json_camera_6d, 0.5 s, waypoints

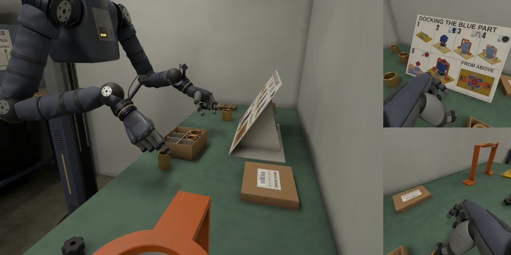R -79 54 701, 60 67 45, 31 32 -90, 39, tips 15 10 125, 15 84 126, 6 44 75, -10 40 66, -21 39 60. L 70 -65 986, 23 91 -35, -95 12 -30, 23, tips 16 -20 124, 15 -73 125, 6 -44 74, -10 -40 66, -22 -39 60. Base. Camera 385, -1 -94 -34
{"right": {"position": [-0.079, 0.054, 0.701], "rotation": [0.739, -0.674, 0.020, 0.313, 0.317, -0.895], "gripper": 0.039, "thumb": [0.015, 0.010, 0.125], "index": [0.015, 0.084, 0.126], "middle": [0.006, 0.044, 0.075], "ring": [-0.010, 0.040, 0.066], "little": [-0.021, 0.039, 0.060]}, "left": {"position": [0.070, -0.065, 0.986], "rotation": [0.235, -0.397, -0.887, -0.945, 0.120, -0.304], "gripper": 0.023, "thumb": [0.016, -0.020, 0.124], "index": [0.015, -0.073, 0.125], "middle": [0.006, -0.044, 0.074], "ring": [-0.010, -0.040, 0.066], "little": [-0.022, -0.039, 0.060]}, "base": [0.000, 0.000, 0.000]}

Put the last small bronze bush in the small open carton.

{"right": {"position": [-0.125, 0.043, 0.733], "rotation": [0.732, -0.679, 0.056, 0.359, 0.314, -0.879], "gripper": 0.034, "thumb": [0.015, 0.013, 0.125], "index": [0.015, 0.081, 0.126], "middle": [0.006, 0.044, 0.074], "ring": [-0.010, 0.040, 0.066], "little": [-0.021, 0.039, 0.060]}, "left": {"position": [0.069, -0.065, 0.986], "rotation": [0.235, -0.397, -0.887, -0.945, 0.120, -0.304], "gripper": 0.023, "thumb": [0.016, -0.020, 0.124], "index": [0.015, -0.073, 0.125], "middle": [0.006, -0.044, 0.074], "ring": [-0.010, -0.040, 0.066], "little": [-0.021, -0.039, 0.060]}, "base": [0.000, 0.000, 0.000]}
